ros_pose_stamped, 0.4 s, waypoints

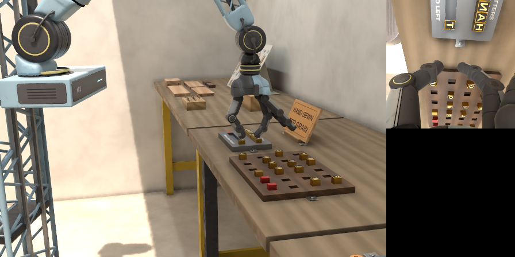R 662 55 61, -1 0 -100, 96 28 -1, 26, tips 0 -26 176, 30 124 158, 0 23 178, -30 125 157. Camera 630 -1322 402, -10 97 -23, 99 10 -3
pose: {position: {x: 0.6618, y: 0.0553, z: 0.0607}, orientation: {x: -0.600, y: -0.800, z: 0.001, w: 0.003}}
gripper: {position: 0.0261}
thumb: {thumb_x: 0.0000, thumb_y: -0.0260, thumb_z: 0.1758}
index: {index_x: 0.0303, index_y: 0.1236, index_z: 0.1581}
middle: {middle_x: 0.0000, middle_y: 0.0235, middle_z: 0.1781}
ring: {ring_x: -0.0303, ring_y: 0.1248, ring_z: 0.1569}

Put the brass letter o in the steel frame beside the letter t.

pose: {position: {x: 0.7042, y: -0.0631, z: 0.0544}, orientation: {x: -0.600, y: -0.800, z: 0.001, w: 0.003}}
thumb: {thumb_x: 0.0000, thumb_y: -0.0257, thumb_z: 0.1758}
index: {index_x: 0.0303, index_y: 0.1246, index_z: 0.1570}
middle: {middle_x: 0.0000, middle_y: 0.0236, middle_z: 0.1781}
ring: {ring_x: -0.0303, ring_y: 0.1238, ring_z: 0.1573}
